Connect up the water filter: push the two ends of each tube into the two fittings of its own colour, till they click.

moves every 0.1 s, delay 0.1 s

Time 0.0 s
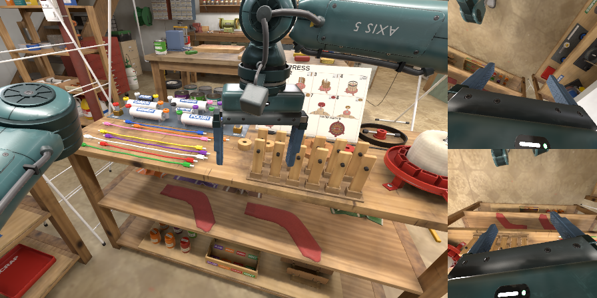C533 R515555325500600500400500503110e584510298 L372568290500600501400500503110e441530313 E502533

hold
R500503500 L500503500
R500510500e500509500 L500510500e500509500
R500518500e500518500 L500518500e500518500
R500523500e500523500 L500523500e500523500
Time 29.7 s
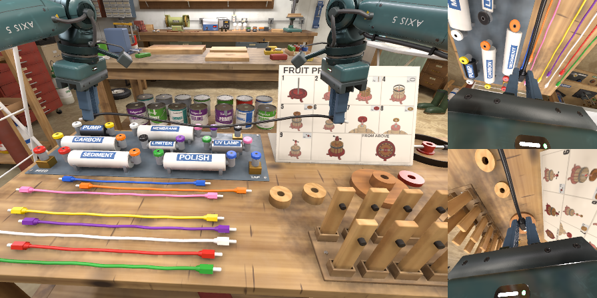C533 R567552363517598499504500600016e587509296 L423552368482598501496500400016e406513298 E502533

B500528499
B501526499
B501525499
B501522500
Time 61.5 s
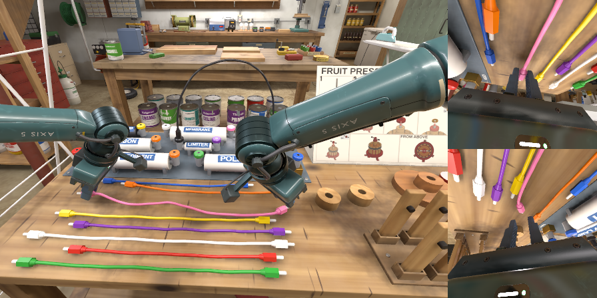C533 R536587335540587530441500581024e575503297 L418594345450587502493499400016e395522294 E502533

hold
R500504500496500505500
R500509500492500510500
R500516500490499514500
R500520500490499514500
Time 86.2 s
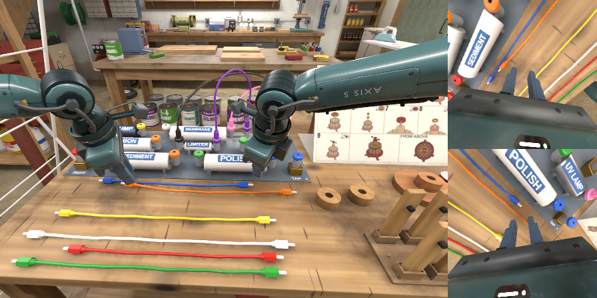C533 R523579345506596529549472583024e582503295 L445579339504597523529520406024e384516278 E502533

R499509450485487483500 L460509461490510520500e488509487
R499508450485487483500 L460509461490510520500e486513486
R499508451486487483500 L460509462491510520500e488511486
R500508452487487484500 L461508463491510520500e489507485
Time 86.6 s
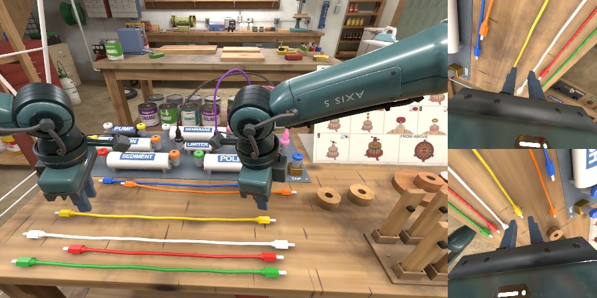C533 R523583324526596512526481595024e573501296 L428582323479597511510514401024e378520271 E502533

R500509454487488485500 L463508464491509519500e490507485
R500509457487488485500 L465509466492508517500
R499507466490491488500 L472507473493507514500
R499505476493494492500 L481505482495505510500
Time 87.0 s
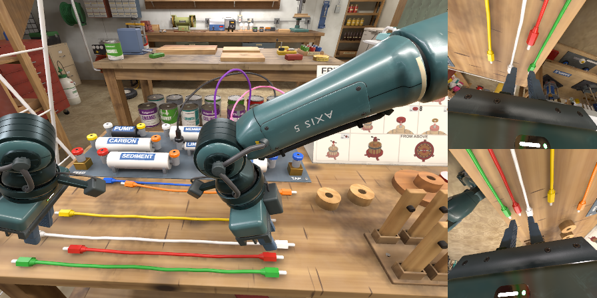C533 R523586305545589502505495600024e562501298 L413586309457590505495504400024e374524265 E502533

R500503487496497496500 L490502490497503506500
L496501495
hold
R500500500500500500500
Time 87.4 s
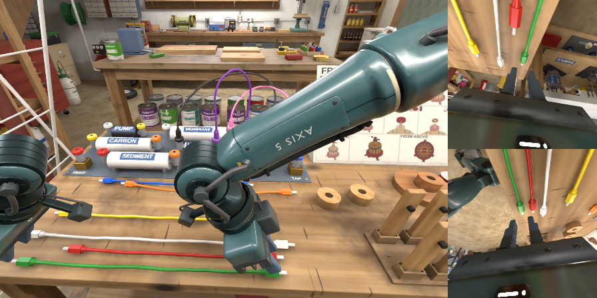C533 R522587301550587499501500600024e560502299 L409587305450587504491500400024e373525264 E502533

hold
hold
R500506500500501500500 L500507501500499500500
R500513499500502500500 L500513501
R499519499500502500500 L500519500500498501500e500510507
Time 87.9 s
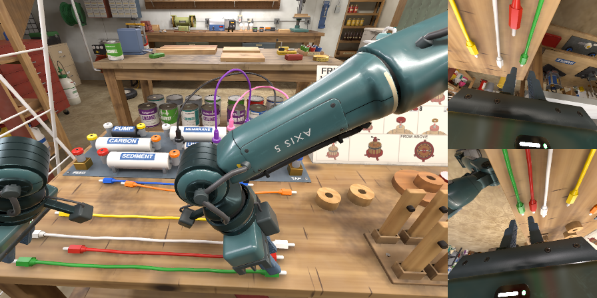C533 R523590300550587499503500600024e559503300 L409589305450587504492500400024e374525265 E502533

R499521499500502500500 L500521500e501510508
R500519499 L500520500e502509507
R500515500 L500515500e501507504
R500509500 L500508500e499507501
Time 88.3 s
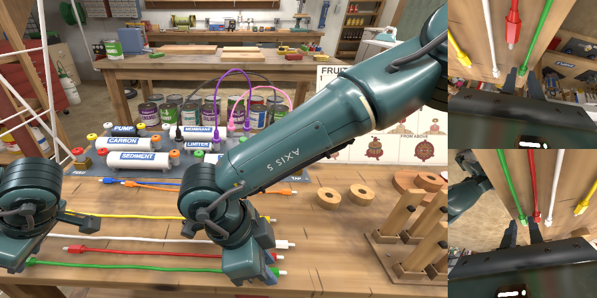C533 R522597300550586498504500600024e557508302 L409597305450586503494500400024e374529268 E502533

L500504500e499504500
L500501500e500503500
hold
hold
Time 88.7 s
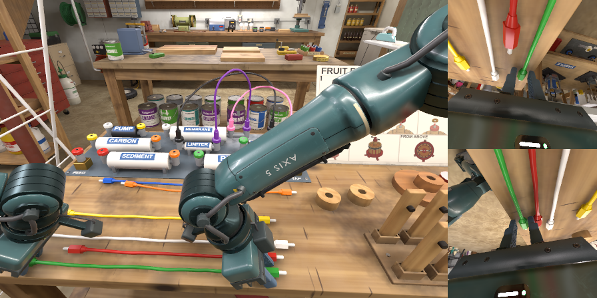C533 R522598300550587498504500600024e556508302 L410598305450586503494500400024e374531268 E502533

hold
R500500500500500500476 L500500500500500500476
hold
hold
hold
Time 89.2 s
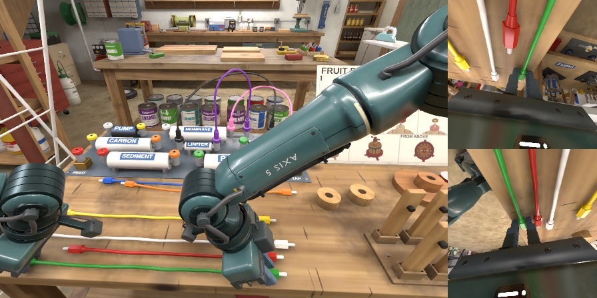C533 R522598300550587498504500600016e556508302 L410598305450586503494500400016e374531268 E502533

R499499500500500501500 L500498500500500498500
R499496500500500504500 L501495500500500496500
R498487500501500511500 L503488500499500490500
R496476500501500519500 L505477500499500481500
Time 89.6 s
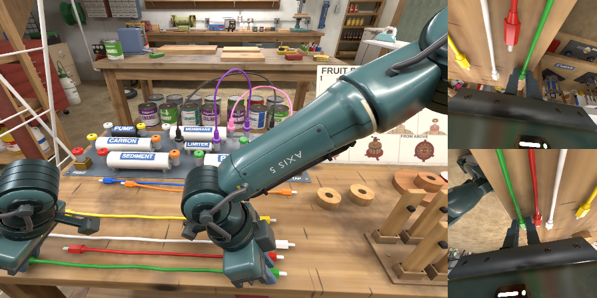C533 R522596300544590498504500600016e561506301 L410596305456590502493500400016e372531263 E502533

R494468503502502525500 L508468502500498474500
R494466508504504528500e562489478 L512465505502496470500
R495470516508509527500 L518469511505492471500
R496475524511514525500 L524474518508487473500
